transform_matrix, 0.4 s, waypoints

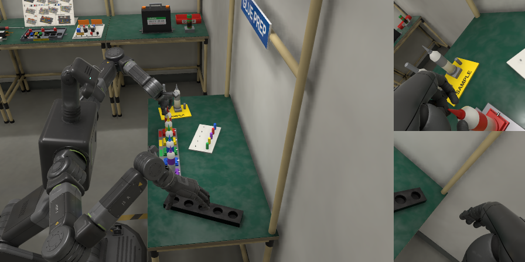R 450 -368 1023, 0 0 -100, 100 9 0, 96, tips 15 -12 123, 21 106 124, 4 106 125, -13 107 122, -28 104 102. L 413 369 890, 1 1 -100, -41 -91 -1, 14, tips 17 -26 107, 18 -68 108, 6 -43 71, -10 -40 62, -22 -40 56. Base. Camera 401 -1154 1898, 8 80 -60, 99 -10 0
right matrix: -0.092 0.996 0.001 0.450 0.996 0.092 -0.002 -0.368 -0.002 0.001 -1.000 1.023; gripper: 0.096; thumb: 0.015 -0.012 0.123; index: 0.021 0.106 0.124; middle: 0.004 0.106 0.125; ring: -0.013 0.107 0.122; little: -0.028 0.104 0.102
left matrix: 0.913 -0.409 0.015 0.413 -0.409 -0.913 0.010 0.369 0.009 -0.015 -1.000 0.890; gripper: 0.014; thumb: 0.017 -0.026 0.107; index: 0.018 -0.068 0.108; middle: 0.006 -0.043 0.071; ring: -0.010 -0.040 0.062; little: -0.022 -0.040 0.056
base: 0.000 0.000 0.000

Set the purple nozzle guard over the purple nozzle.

right matrix: -0.085 0.996 0.003 0.450 0.996 0.085 -0.004 -0.368 -0.004 0.002 -1.000 1.023
left matrix: 0.913 -0.409 0.006 0.412 -0.409 -0.913 0.002 0.369 0.005 -0.004 -1.000 0.896; gripper: 0.015; thumb: 0.018 -0.026 0.107; middle: 0.006 -0.043 0.073; ring: -0.010 -0.040 0.065; little: -0.022 -0.040 0.058
